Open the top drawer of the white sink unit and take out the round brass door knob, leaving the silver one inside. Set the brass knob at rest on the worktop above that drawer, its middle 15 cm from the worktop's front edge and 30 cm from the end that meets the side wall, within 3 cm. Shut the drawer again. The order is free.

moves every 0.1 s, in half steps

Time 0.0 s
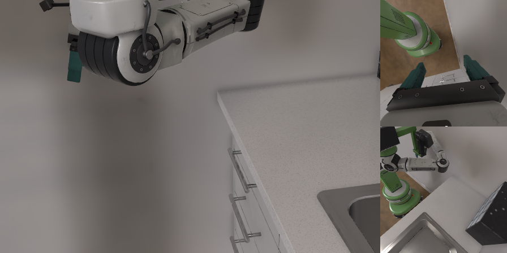C527 R428615551475597498497502600094e523579545

R500500500500500500496
R512508498503506495500
R530524496508518490492
R546536495511526486500
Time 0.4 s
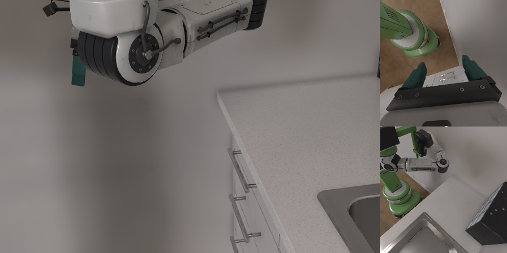C527 R432619551479598503506498600086e524578544

R552542496511530484494
R554542495513532481500
R556542493513532481495
R558540493513530481500
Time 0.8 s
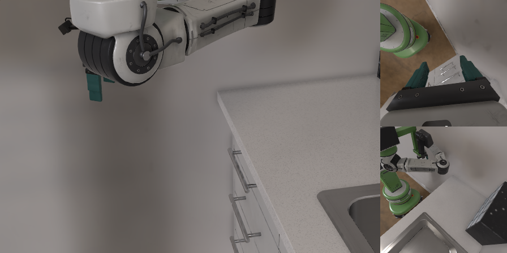C527 R444628550494599515527487595077e529575540

R558540493513530481496
R556540493513532481500
R556540493513532481496
R555540491513532481500
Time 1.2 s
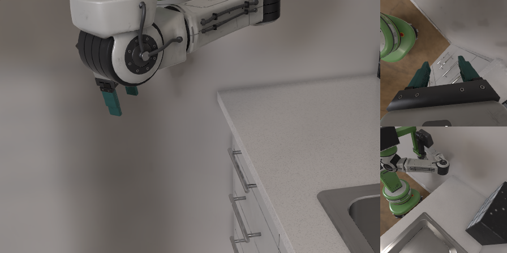C527 R456636548512596524545474585069e531574538

R555540491513532481496e493488507
R555540491513530481500e488480511
R557540491513530481495e486480511
R557540489513530481500e486498513
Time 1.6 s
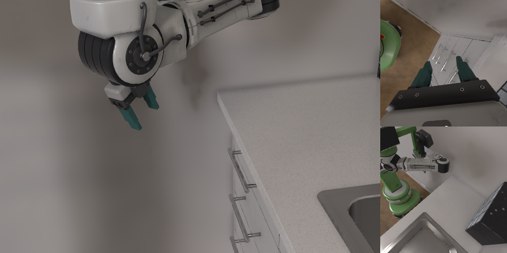C527 R468645546530591528558459570060e530571539

R555538489513532481496
R555538489513532481500
R555540489513532481496e490522510
R555538489513530481500e488516511
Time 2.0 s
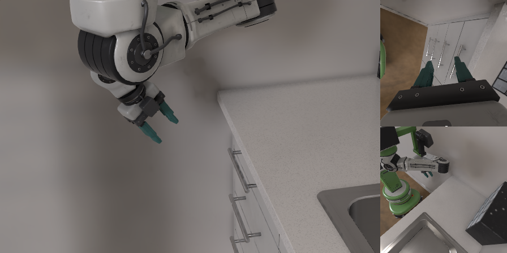C527 R479653544548583527566445551052e528575541

R555538489513530481495e490516510
R555538487513532481500e493524507
R554536485513532481496e491526506
R554538485513532481500e485520509
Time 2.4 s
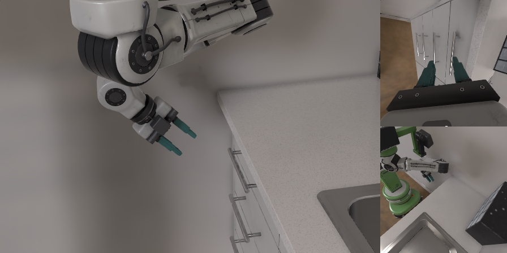C527 R491662541564573521567432530043e526580542

R555538487513530481497e482514512
R551536488511528484500e485512509
R544534487509526486500e485512509
R531522492508520490500e489504508
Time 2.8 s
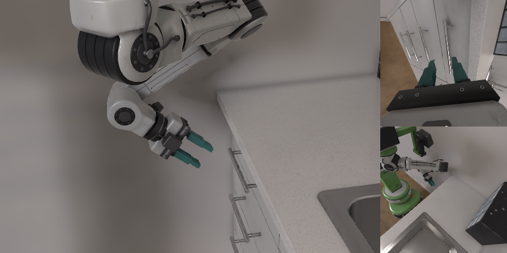C527 R501669539576564513563423511040e523583545

R513508495
hold
hold
R500500500
R504502501500500498496
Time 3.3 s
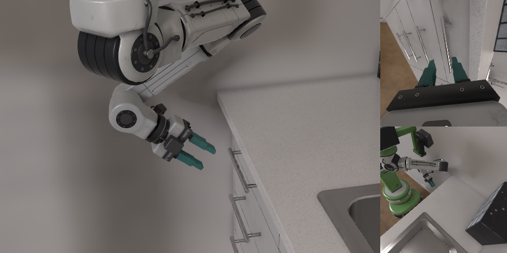C527 R502670538577563512562422509040e522583545

R523510504
R542520508
R557528509
R561532510500502502500
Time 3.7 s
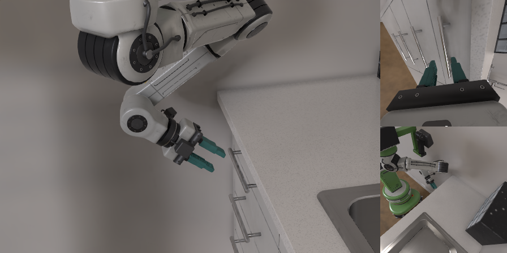C527 R510673540577562511562422509036e526582542

R557532509
R548530507500500500500
R540528504
R531524504500500500464
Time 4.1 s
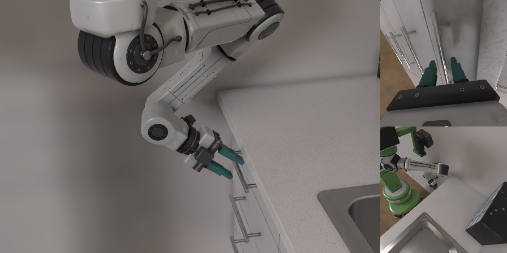C527 R520680541577563511562422509036e531582538

R519514502
R509506502
hold
hold
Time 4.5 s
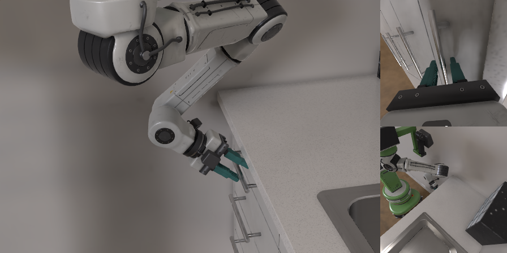C527 R523682542577563511562422509028e532582537

hold
hold
hold
hold
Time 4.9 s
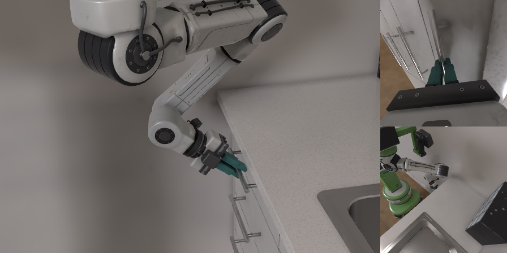C527 R523682542577563511562422509012e532582537

R485500497
R468500494
R445500491
R422500487
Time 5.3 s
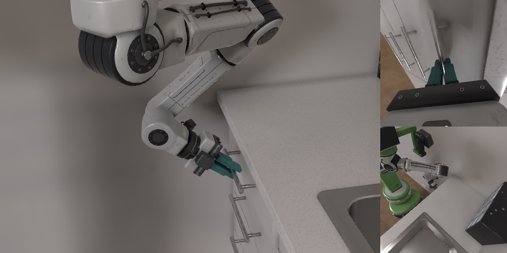C527 R518682541578562511561421508012e530585538

R401500485
R395500484
R393500485e430546538
R393500485e406528551
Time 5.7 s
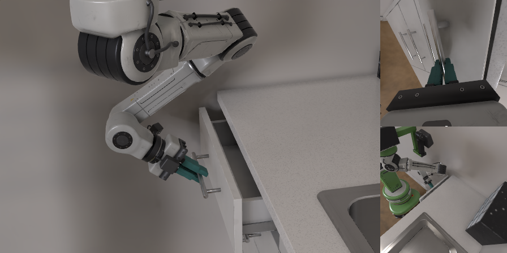C527 R497682538578562511561421508012e517595546

R393500485e385510559
R391500485e376502555
R391500485e380506542
R393500485e378500534
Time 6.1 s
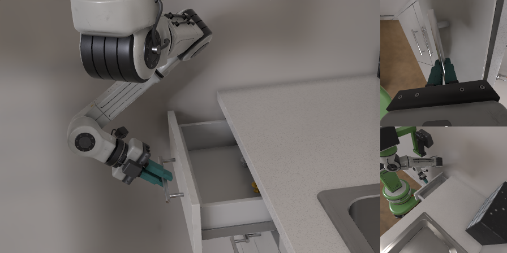C527 R475682535578562510561421508012e493597557

R395500484e384504523
R399500485e389498516
R418500488e410498508
R439500492
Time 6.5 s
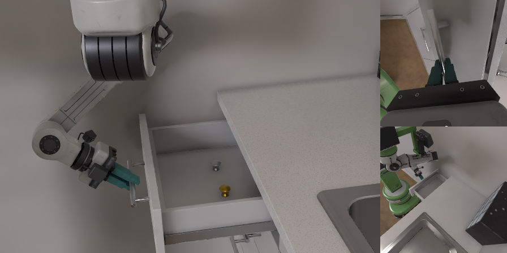C527 R457682532578562510561421508012e470598560

R466500494
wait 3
R498500500500498502518
hold
hold
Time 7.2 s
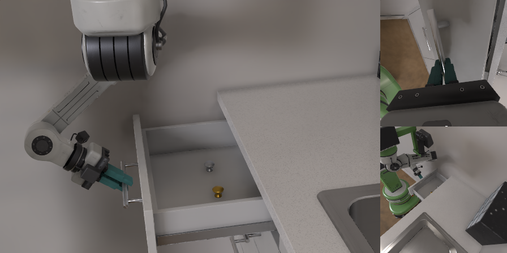C527 R454682532578562510561422509012e467598560

hold
hold
hold
R492488500500500502504
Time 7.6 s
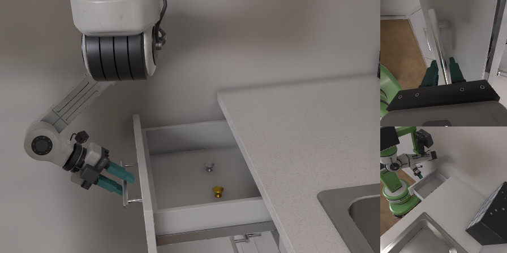C527 R454682532577563511562422509030e466598560

R475470497e471472506
R468456494503504505500e467452511
R476448491509514513500e504458509
R488446492514524520503e548470507
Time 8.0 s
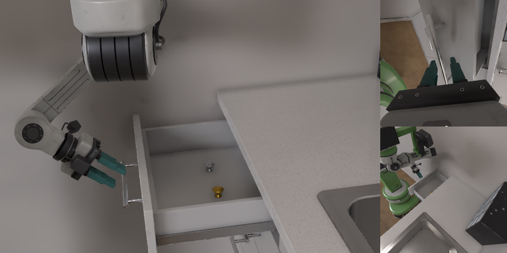C527 R448674531575566509566425504034e464591562

R496444493516526521500e574488502
R503444493517526523500e583496496
R507448495517528523500e586496493
R511452494517528523503e580490490
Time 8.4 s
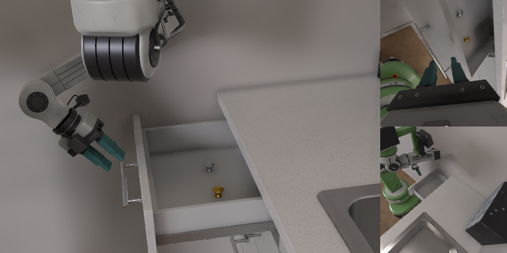C527 R448663529564577505576438482037e480588561

R517458495516526521500e581494486
R531464494518526517500e576494481
R548470495522528508500e575500479
R564476493525530501504e570500474
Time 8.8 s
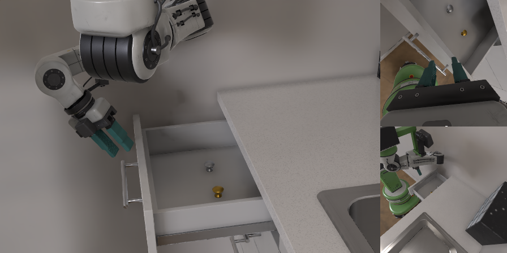C527 R455655528555584504577452459040e497587558

R578486491526530497500e574492473
R586494491526530497500
R588498493526530497500
R588496493526530497505
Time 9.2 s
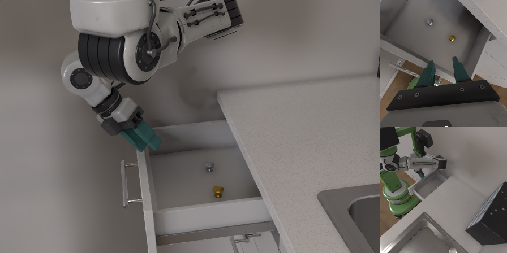C527 R472653527557582508565461434044e513585551

R586496491526530497500e577468454
R584500491524528497500e566458454
R580508494524528497500e554450465
R573518496524530497504
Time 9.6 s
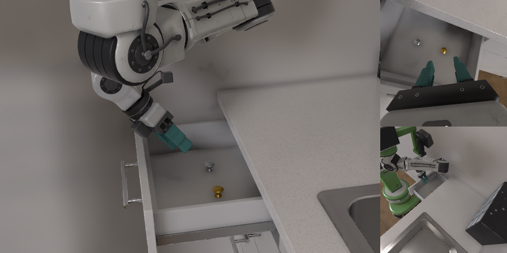C527 R490654525560579510548474416049e528576541

R563530498526530497500
R553544498526530497500e533514471
R545556499526530497500e522528477
R535560501524526497503
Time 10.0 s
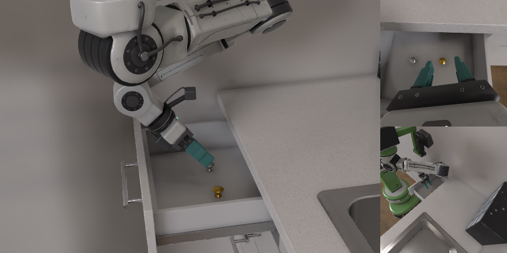C527 R502662525564576511528490404053e535578534

R525556501520522498500e521554471
R515540501514516499500e519546472
Re511526482
R500504500
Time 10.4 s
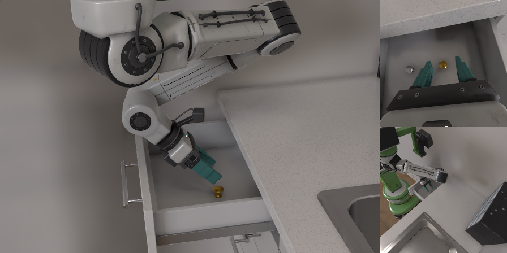C527 R505671525566574511516500401056e538587529

hold
hold
R505516505
R510534508
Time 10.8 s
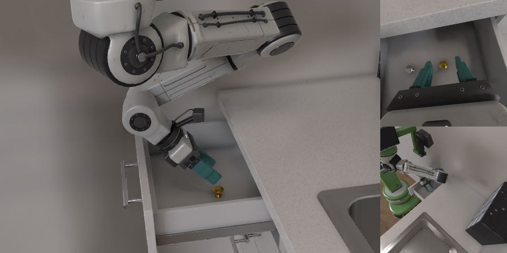C527 R506672525566574511516500401056e538588529

R514544509
R514544509e509526482
R512536508e510528478
R507530503e510528478
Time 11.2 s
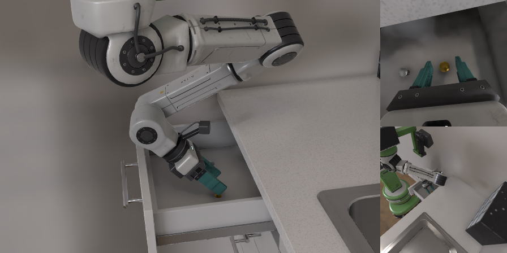C527 R509681527566574511516500401056e540593525

R505522503
R504518501500500500460
R504512501500500500460
R502508500500500500460
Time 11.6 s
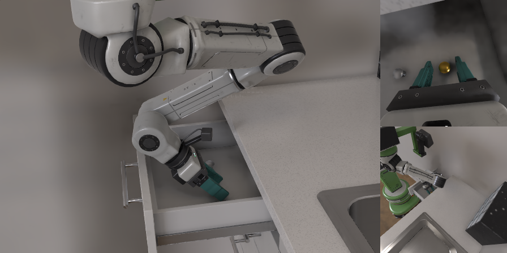C527 R510685528566574511516500401056e540596524

hold
R500500498500500500460
R500498500500500500460
R500498500500500500467
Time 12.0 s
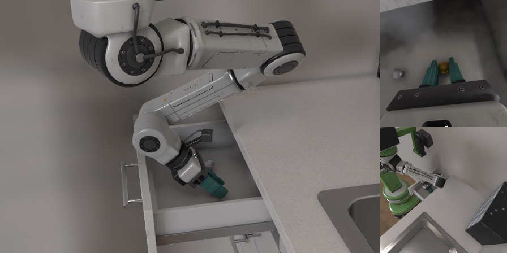C527 R510686527566574511516500401027e540596524

hold
hold
hold
R500474500
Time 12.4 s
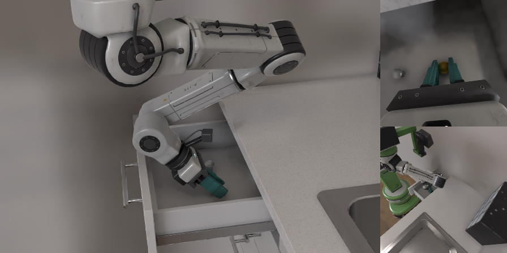C527 R510685527566574511516500401025e540596524

R500444500
R500416500
R498400500e518430498
R500390500e516420497
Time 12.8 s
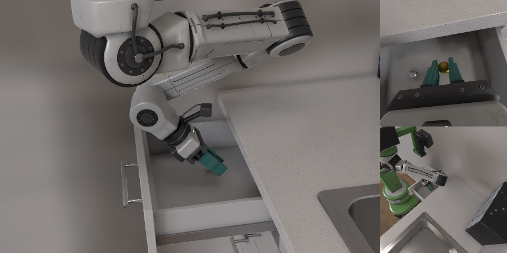C527 R509667528566574511516500401025e543586523

R502388500e515414493
R510392500
R519402502
R529424504
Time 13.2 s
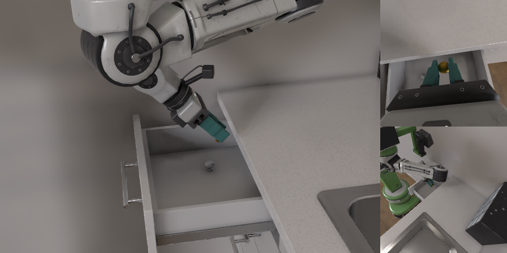C527 R512646528566574511516500401025e547567519

R531448504e516428456
R521472502
hold
hold
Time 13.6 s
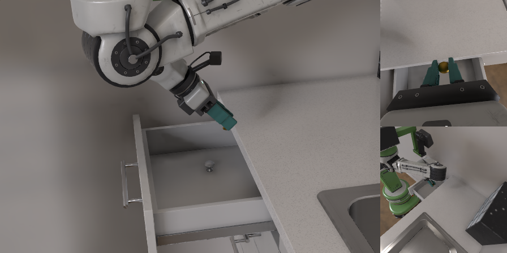C527 R516641528566574511516500401025e549557512

hold
R523500504
R548500507
R575500510
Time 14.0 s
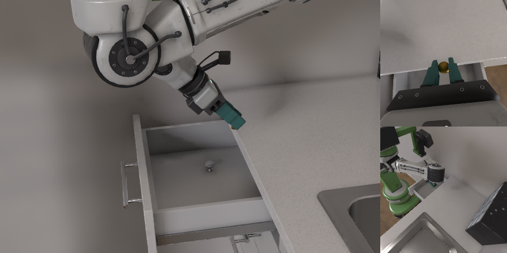C527 R522641529566574511516500401025e551555507

R590500511e519446411
R598500513e523462398
R601500515e522484396
R605500514
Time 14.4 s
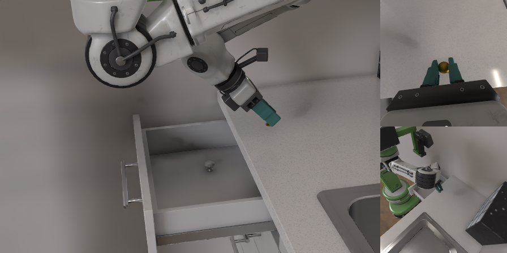C527 R543641532566574510516500401025e555548487

R602500512e510496416
R592510510e512520426
R573522510
R542532508
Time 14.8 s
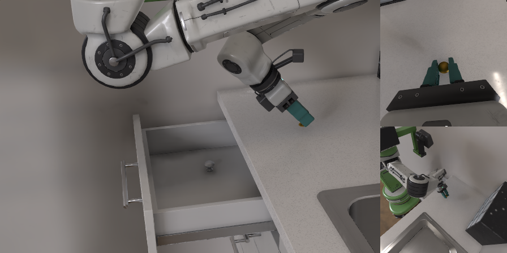C527 R561644534566574511516500401025e557550473

R515534503
R500530498
R498520498
R498510500
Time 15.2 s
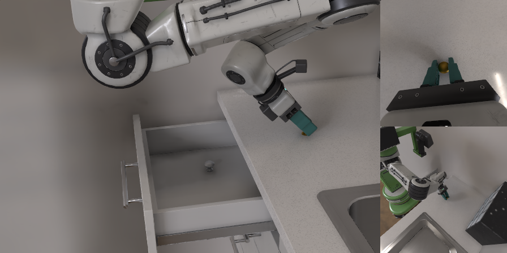C527 R562650534566574511516500401025e559555473

R498504500
hold
hold
R498500500500500502526
hold
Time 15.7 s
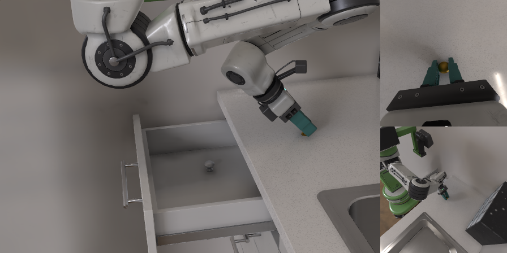C527 R562650534566574511516500401025e559556473

hold
hold
hold
hold
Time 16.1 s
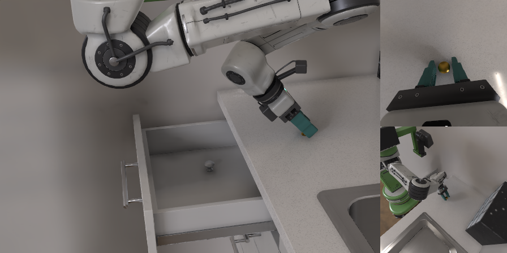C527 R561650534566574511516500401044e559556473

hold
hold
R496488499
R487466496
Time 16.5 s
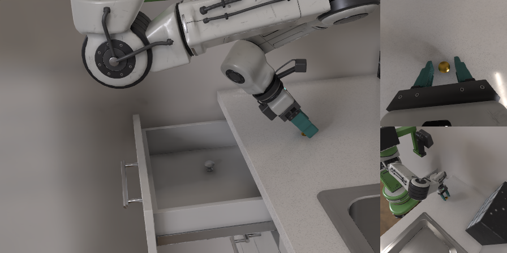C527 R561649534566574511516500401051e559555473

R462454495496502501500e491464516
R432460495487504505500e491472545
R405478496479506506500e493496577
R393496495475508507500e493520597
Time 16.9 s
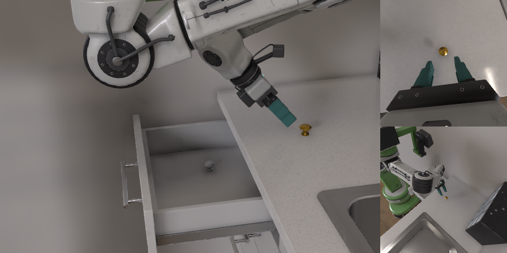C527 R546642533564577501513490401051e557550481

R387508496477504507495e490534604
R385512498481498506500e482544605
R385510498485492505488e469522612
R387510496489488504500e456512617
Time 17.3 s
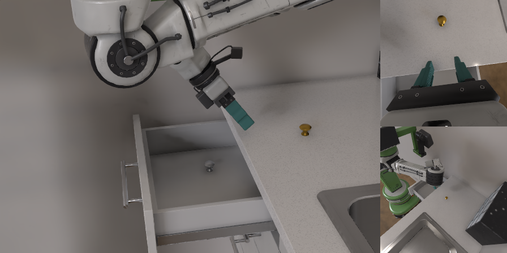C527 R522644533561579493517479404048e553557503

R389510496489486504481e446518617
R387512496489484504500e434518619
R387510498489484504491e421516618
R387510498489486504500e414528609
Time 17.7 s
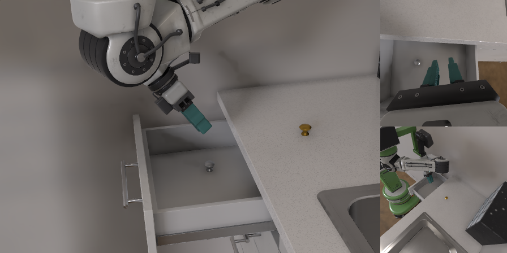C527 R498646532559580494528472408026e539560528

R414508497491490504500e441548571
R457504498e482552524
Re513548491
R496502501500498500494
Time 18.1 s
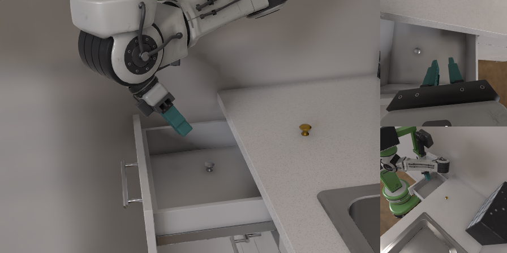C527 R490647532559581493531469410021e533570537

R459504498496494501500e473538528
R416506498493488504493e435566554
R391510497491486504500e409582565
R387512496489486504495
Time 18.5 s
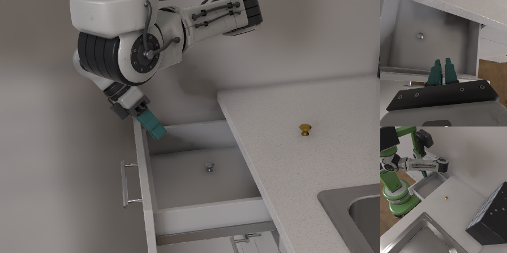C527 R472649531557582493539465415008e521582546

R387512496489484504500e386532563
R391514495489484504495e381512556
R399530496488484500500e379504548
R414548497487484496500e382518534
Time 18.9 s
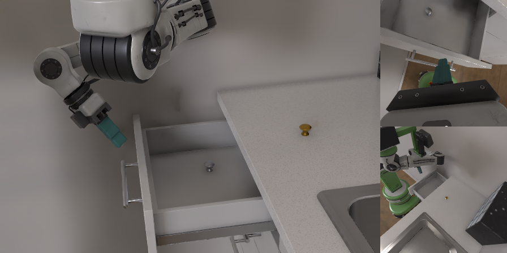C527 R450654531558581493549458424000e496586558

R440568498487484484500e383512527
R465584499485486474500e378506520
R484590501486488472500e383514509
R496588501489490474500e414540497
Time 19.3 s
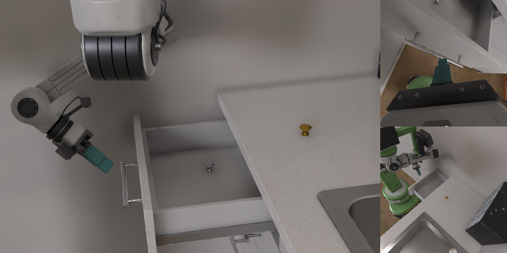C527 R444669530570571491548444432000e471590562

R515566501492494481500e458540492
R529542504494496489500
R542518508
R550506506
